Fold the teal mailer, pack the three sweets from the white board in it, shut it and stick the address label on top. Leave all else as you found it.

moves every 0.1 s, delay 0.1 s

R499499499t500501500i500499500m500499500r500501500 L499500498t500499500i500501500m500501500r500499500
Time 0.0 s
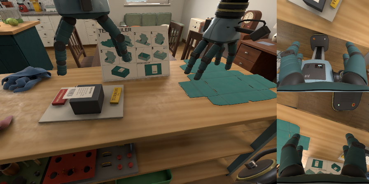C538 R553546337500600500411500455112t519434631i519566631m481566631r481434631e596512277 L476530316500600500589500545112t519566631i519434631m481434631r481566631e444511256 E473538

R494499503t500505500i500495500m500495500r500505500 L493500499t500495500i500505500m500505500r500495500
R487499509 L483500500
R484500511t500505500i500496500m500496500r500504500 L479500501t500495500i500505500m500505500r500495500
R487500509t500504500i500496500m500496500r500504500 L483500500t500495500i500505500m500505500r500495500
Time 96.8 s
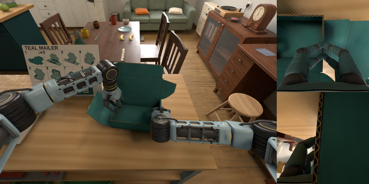C547 R529639342519564574402507520006t518497629i519519628m481517629r481497630e591589285 L470632346500600495401500513000t517506630i519497629m481494629r481504630e414573298 E500547

R498515501r500510495
R498515501m500492498r500509495
R498516502t501503498i500499500
Rm500493498
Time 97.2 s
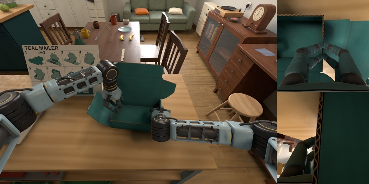C547 R529640342519566573402506520006t518497629i519519628m481518629r481497629e591589285 L470632347500600495401500513000t517506630i519497629m481495629r481504630e414573298 E500547

R498515502i500499500
Rr500509496
hold
hold
L498512500
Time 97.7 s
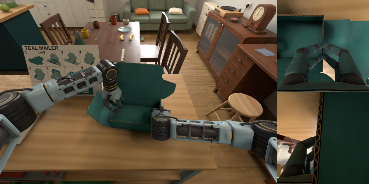C547 R529641342518568571402506519007t519496629i519519629m481518629r481496629e591589285 L470632347500600495401500513000t517506630i519497629m481495629r481504630e414573298 E500547

L498510500
L498508500
L498506500
L498504500
L498502500
hold
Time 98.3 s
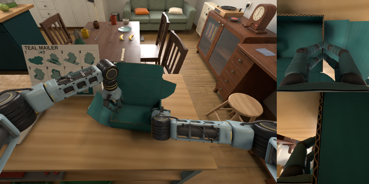C547 R529641341518568571402506519007t519496629i519519629m481517629r481496629e591589285 L470632346500600494401500513000t517506630i519497629m481495629r481504630e414573298 E500547

hold
hold
Rt500503499i500501500m500495499r500507497 L498505501t501495498i500506498m500507498r500492496
R499511502505501498500t500501500i500501500m500498500r500502499 L498506501
R499510502t500499500m500501500r500499500 L498507501
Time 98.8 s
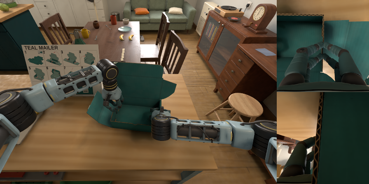C547 R529641341518568571402506519007t518496629i519519629m481517629r481496629e591589285 L470631346500600494401500513000t518506630i519497629m481494630r481504631e414573298 E500547

R499509502t500497500i500503500m500503500r500497500 L498509501m500506498r500493497
R499508502505500498500t500495500i500504500m500505500r500496500 L499510501
R500507502i500503500 L499511501
R500506502t500498500 L499512501
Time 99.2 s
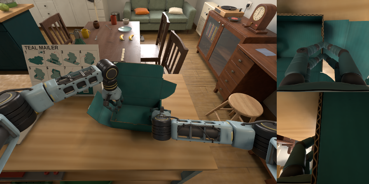C547 R529641341517568571402505518016t518491629i519523629m481522629r481492630e592589285 L470632346500600494401501513000t518506630i519497630m481495629r481504630e414573298 E500547

R500505502506501498500m500498500 L498513501
Rm500494500
Rm500492500
hold
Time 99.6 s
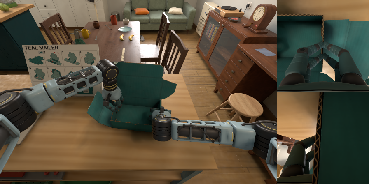C547 R529640342517567573402505518017t518490629i519524629m481519630r481491630e592589285 L470632346500600494401501513000t518506630i519497629m481496629r481505630e414573298 E500547

R500506502m500494499 L499513501
Ri500497500m500494498
Ri500494500m500494498
Ri500491500m500493498
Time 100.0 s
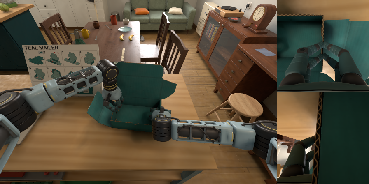C547 R529640342517566573402505518015t518490629i519521629m481517630r481491630e592589285 L470632346500600494401501513000t518506630i519497629m481496629r481505630e415573298 E500547

Rm500493498
hold
Ri500496499m500494497
Rm500493497
Ri500496499
hold
Ri500495498
hold
Ri500495498m500493497
Ri500495498
Ri500494498
Rm500493497
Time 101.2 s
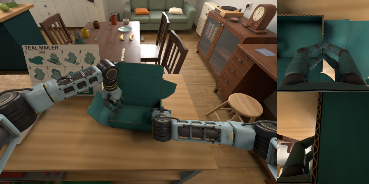C547 R529640342516567573402505517008t518490629i519515629m481515629r481491630e592589285 L470632346500600495401501513000t518506630i519497629m481496629r481505631e415573298 E500547

hold
hold
Ri500494497m500493497
Ri500493497
hold
hold
Ri500493497
hold
Ri500492497
hold
Rm500492497
hold
Ri500492497
hold
hold
hold
Ri500491497
hold
hold
Ri500491496
Rm500493497
hold
hold
hold
hold
hold
Ri500491496
hold
hold
hold
hold
hold
hold
hold
hold
Ri500490496m500493498
Ri500490495
hold
hold
R502506502503502498500
hold
Rm500494497
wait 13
Ri500489496
hold
hold
hold
Ri500489495
hold
hold
hold
hold
hold
hold
hold
hold
Rm500495498
hold
hold
hold
hold
hold
hold
hold
hold
hold
Ri500489494
hold
hold
hold
hold
Ri500489495
hold
hold
hold
hold
hold
hold
hold
hold
Ri500488495
hold
hold
hold
hold
Ri500488496
hold
hold
hold
hold
Ri500488495
hold
hold
hold
hold
hold
Ri500489495
Ri500489494
hold
hold
hold
hold
hold
hold
hold
hold
hold
Rm500496499
hold
hold
hold
Ri500488495m500495498
hold
hold
hold
R502505502
R502504502
hold
R502503502
hold
hold
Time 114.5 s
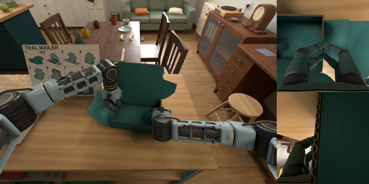C547 R529640342516566573402505518008t518490629i519514628m481514629r481491630e593589285 L470632346500600494401501513000t518506630i519497629m481496628r481505631e415573298 E500547

hold
hold
hold
hold
hold
hold
hold
hold
hold
hold
hold
hold
hold
hold
Ri500487495
hold
hold
hold
Ri500487494
hold
hold
hold
hold
hold
hold
Rm500496498
hold
hold
Rm500495498
hold
hold
Ri500487493
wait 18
Ri500488494m500496498
hold
hold
hold
hold
hold
hold
Ri500487494m500495499
hold
hold
hold
hold
hold
hold
hold
Rm500496498
hold
hold
hold
hold
hold
hold
hold
hold
hold
Rm500496499
hold
hold
hold
hold
hold
hold
hold
hold
hold
Ri500487495
hold
hold
hold
Ri500487494m500496498
hold
hold
hold
hold
hold
hold
hold
Rm500496499
hold
hold
hold
hold
hold
hold
hold
hold
hold
hold
Ri500488494
Ri500488494
Ri500488494
Ri500488494
Ri500488494
Ri500488494
Ri500488494
hold
hold
hold
hold
hold
hold
hold
hold
hold
hold
hold
hold
hold
hold
hold
hold
hold
Rm500497498
hold
hold
hold
hold
Rm500496499
hold
hold
hold
hold
hold
hold
hold
hold
Rm500496499
hold
hold
hold
hold
hold
hold
hold
hold
hold
hold
hold
hold
hold
R500501502500500500500
hold
Rm500497499
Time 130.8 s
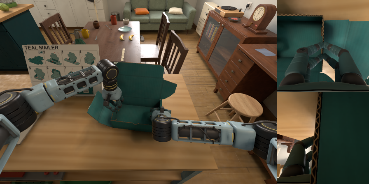C547 R529640342516567573402504517007t518490629i519514628m481514629r481491630e593588284 L470632346500600494401501513000t518506630i519497629m481496628r481505631e415573298 E500547

hold
hold
R500501501500500500500
Lt501496498i500505498m500503499r500493497
Ri500489495r500501499
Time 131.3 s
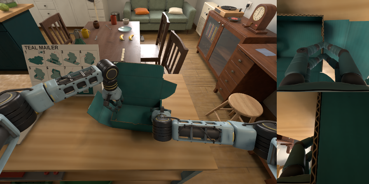C547 R529640341515567573401504517007t518490629i519513628m481514629r481490630e593588284 L470632346500600494401501513000t518506630i519497629m481497628r481505631e415573298 E500547

Lt500497499i500504498m500502499
R501502502501501499500t500489501i500496498m500505501r500489500
R502503501502502498500t500485501i500499499m500508502r500485500
R502503501504503497500i500502500m500510502 Lt501496498i500504499m500504500
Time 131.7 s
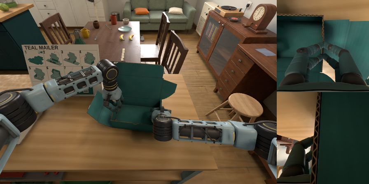C547 R529640341515567573401504517012t518485630i519513628m481515629r481486630e593588284 L470632346500600494401501513000t518506630i519498629m481496628r481505630e415573298 E500547

Rt500494501i500503501r500493501 Lr500493497
Ri500504502 Li500505499
Ri500505502
Ri500506502
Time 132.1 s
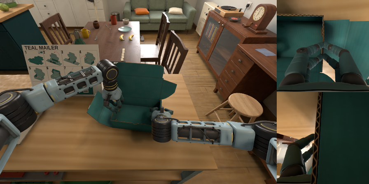C547 R529640342517565574402505519025t518476631i519517629m481523631r481476631e592589285 L470632346500600494401501513000t518506630i519498629m481496628r481505630e415573298 E500547

R500504502i500505501
Ri500504501
Ri500503501
hold
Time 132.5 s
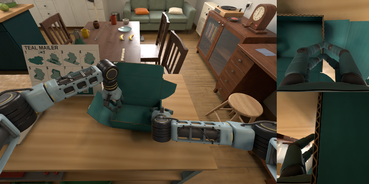C547 R529640342518565574402505519032t518476631i519524631m481524631r481476631e592589285 L470632346500600494401500513000t518507630i519498629m481496628r481505630e415573298 E500547

hold
hold
hold
R499505502i500499500
R499507502
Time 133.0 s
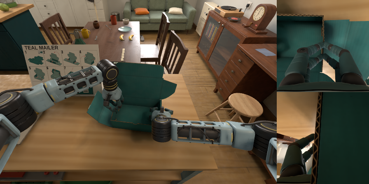C547 R529640342518565574402505519034t518476631i519526632m481524631r481476631e592589285 L470632346500600494401500513000t518507630i519498629m481496628r481505630e415573298 E500547

R499508502502499499500
R499509502502499500500i500498500
R499510502
hold
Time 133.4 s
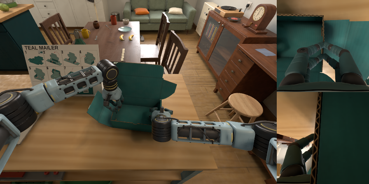C547 R529640342516566573402505518033t518476631i519525632m481524631r481476631e592589285 L470632347500600494401500513000t518507630i519498629m481496628r481505630e415573298 E500547

Ri500498499
Rt500505500m500496500r500505500
hold
Rt500505500i500499500
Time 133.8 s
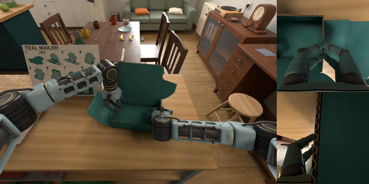C547 R529640342515567573402504517030t518478631i519524631m481522631r481478631e592589285 L470632347500600494401500513000t518507630i519498629m481496628r481505630e415573298 E500547

Rt500505500m500496500r500505500
Rt500505500i500499500m500496500r500505500
Rt500505500i500499500
Rt500505500m500501500r500505500
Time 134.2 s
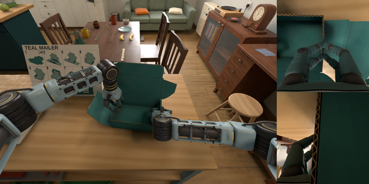C547 R529640342515567572402504517024t518484631i519524631m481519631r481483631e592589285 L470632347500600494401500513000t518507630i519498629m481496628r481505630e415573298 E500547

Rt500505500r500505500
Rt500505500
Rt500505500r500505500
Rt500505500r500505500
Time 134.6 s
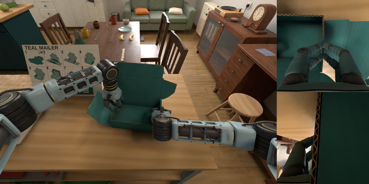C547 R529640342515567572402504517018t518490631i519524631m481520631r481488631e593589285 L470632347500600494401500513000t518507630i519498629m481496628r481505630e415573298 E500547

Rt500505500
Rt500500499r500505500
Rt500507496i500490497m500491497r500509496
Rt500519489i500470487m500472487r500526484
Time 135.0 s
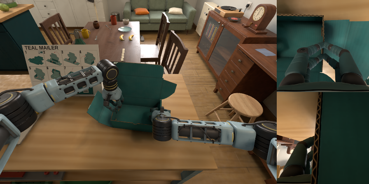C547 R529640342516567572402504518016t518492631i519524631m481520631r481492631e592589285 L470632347500600494401500513000t518507630i519498629m481496628r481505630e415573298 E500547

Rt500529481i500457474m500459474r500538468
Rt500530478i500458470m500458469r500540463
Ri500463473m500460470r500539464
Ri500463473
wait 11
R499501502500500500500
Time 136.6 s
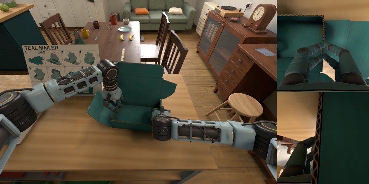C547 R529641342516567572402504518002t518495630i519514628m481514629r481495630e592589285 L470632347500600494401500513000t518507630i519498629m481496628r481505630e415573298 E500547

hold
hold
hold
R499501501499500500500
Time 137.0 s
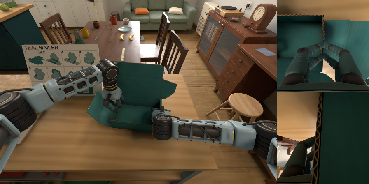C547 R529640341516568571402505518002t518496630i519514629m481514629r481495630e592588284 L470632346500600494401500513000t518507630i519498629m481496628r481505630e415573298 E500547

R499501501499500500500
Lt501496498r500493497
Li500504498
Rt500521487i500472484m500470482r500530478
Rt500507497i500491496m500490496r500510495 Lt500495499r500492497
Rt500499500i500501500m500501500r500499500 Lt500496499i500503498r500493497
Rt500497500i500503500m500503500r500497500 Lt500495499i500504499r500492497
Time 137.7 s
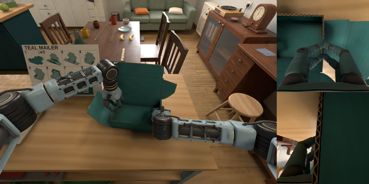C547 R529640341516569571402505518005t518494630i519515629m481515629r481494630e593588284 L470632346500600494401500513000t518507630i519498628m481496628r481505630e414573298 E500547

Rt500494500i500505500m500505500r500494500
Rt500480500i500517501m500517501r500480500
Rt500481500i500520501m500519501
Rt500487500i500520501m500511501r500486500
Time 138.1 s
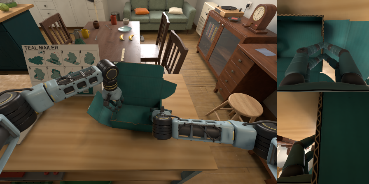C547 R529640341516569571402504518027t518482631i519525630m481524630r481483631e593588284 L470632346500600494401500513000t518506630i519498629m481496628r481505630e415573298 E500547

Ri500515500m500500501r500495500
Ri500509500m500494500
hold
Ri500497501m500496500
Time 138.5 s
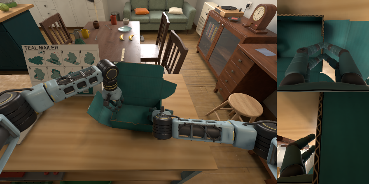C547 R529640341516569570402504517053t518474630i519543630m481529631r481474631e593588284 L470632346500600494401500513000t518506630i519498629m481496628r481505630e415573298 E500547

Ri500489501
R500502502i500485501m500496500
Rt500500501i500486500m500496500
Ri500488500m500498500
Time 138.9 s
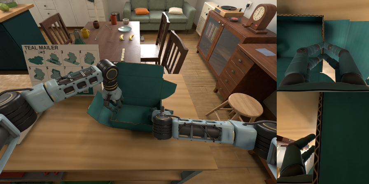C547 R529640341515569570402504517043t518474631i519533632m481526631r481474631e593588284 L470632346500600494401500513000t518506630i519498629m481496628r481505630e415573298 E500547

Ri500490499
Ri500492499m500501500
Ri500493499
hold
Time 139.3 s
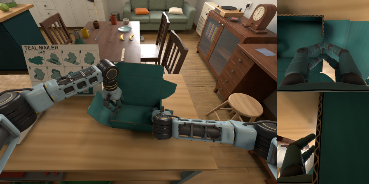C547 R529640341516569570402504517036t518474631i519526631m481525631r481474631e593588284 L470632346500600494401500513000t518506630i519498629m481496628r481505630e415573298 E500547

Ri500496499
hold
Ri500498499
hold
Ri500499499
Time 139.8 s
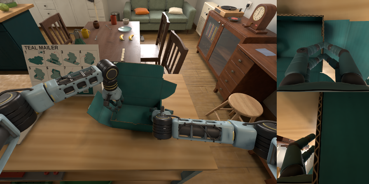C547 R529640341516569570402504517034t518474631i519524631m481526631r481474631e593588284 L470632346500600494401500513000t518506630i519498629m481496628r481505630e415573298 E500547

R500502502i500500499
R499506504503501499500
R498509506506501499500
R497511507507500498500i500500501
R498512506506500498500i500501501
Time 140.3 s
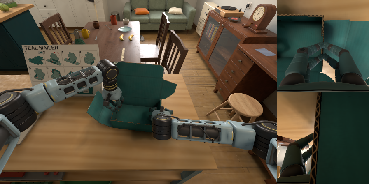C547 R528641342515567572402504518035t518474631i519525630m481526631r481474631e592589285 L470632347500600494401500513000t518506630i519498629m481496628r481505630e415573298 E500547

R499515506
R500517506
R500519506
R501520506t500506500i500495500m500495500r500504501
